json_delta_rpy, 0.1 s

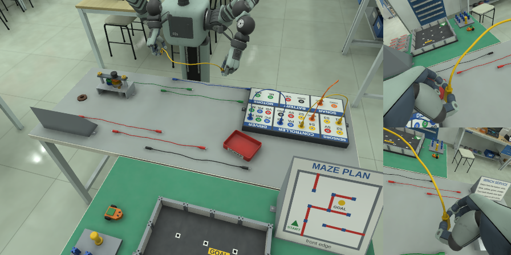R 489 30 287, 0 47 -88, 85 -46 -24, 2, tips 15 28 90, 15 48 91, 5 38 53, -9 35 47. L 578 335 289, -11 -48 -87, -94 -24 26, 3, tips 15 -28 90, 15 -48 91, 6 -38 53, -9 -36 46. Base. Camera 1481 504 925, -65 -23 -73, -28 96 -5

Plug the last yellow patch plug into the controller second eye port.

{"right": {"position": {"x": -0.5, "y": 1.0, "z": 0.4}, "rotation": {"roll": 0.6, "pitch": -0.1, "yaw": -0.2}, "grip": 0.00}, "left": {"position": {"x": -0.1, "y": 0.6, "z": -0.7}, "grip": 0.00}}
